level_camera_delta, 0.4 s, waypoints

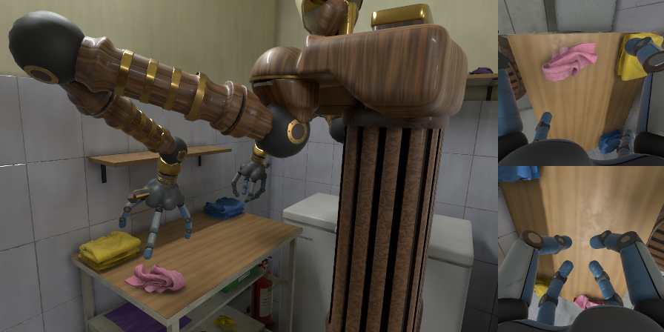R -8 373 1322, -28 94 20, 14 24 -96, 50, tips 0 -35 179, 34 0 179, 0 35 179, -35 0 178. L -294 373 899, -27 94 20, -95 -24 -19, 185, tips 0 100 179, 146 0 158, 0 -104 179, -146 0 158. Base. Camera 592, 0 17 98, 100 -3 0

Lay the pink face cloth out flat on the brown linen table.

R500500500500500500499t500500500i500500500m500500499r500500500 L492502501498506499475t500492500i500500500m500517500r500500500 B500500500
